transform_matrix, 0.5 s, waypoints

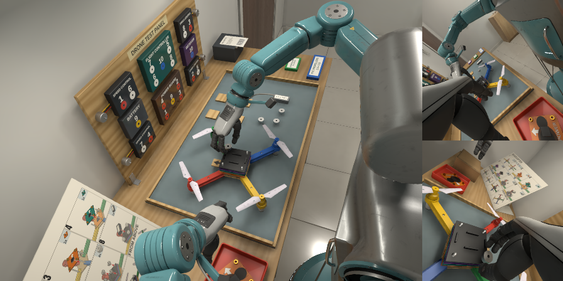R 521 -111 104, 0 -1 -100, 37 93 -1, 30, tips 15 25 124, 24 69 125, 6 69 125. L 395 195 182, 0 0 -100, -8 100 0, 96, tips 15 12 123, 21 -104 125, 4 -106 125. Base. Camera 234 378 778, 38 -54 -75, -88 -47 -11
right matrix: -0.928 0.373 0.000 0.521 0.373 0.928 -0.006 -0.111 -0.002 -0.006 -1.000 0.104; gripper: 0.030; thumb: 0.015 0.025 0.124; index: 0.024 0.069 0.125; middle: 0.006 0.069 0.125
left matrix: -0.997 -0.080 0.001 0.395 -0.080 0.997 0.002 0.195 -0.002 0.002 -1.000 0.182; gripper: 0.096; thumb: 0.015 0.012 0.123; index: 0.021 -0.104 0.125; middle: 0.004 -0.106 0.125
base: 0.000 0.000 0.000

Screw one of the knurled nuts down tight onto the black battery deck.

right matrix: -0.798 -0.602 0.000 0.522 -0.602 0.798 -0.006 -0.111 0.003 -0.004 -1.000 0.103; thumb: 0.015 0.024 0.124
left matrix: -0.997 -0.080 0.001 0.395 -0.080 0.997 0.002 0.194 -0.001 0.002 -1.000 0.182; index: 0.021 -0.105 0.124; middle: 0.004 -0.105 0.125
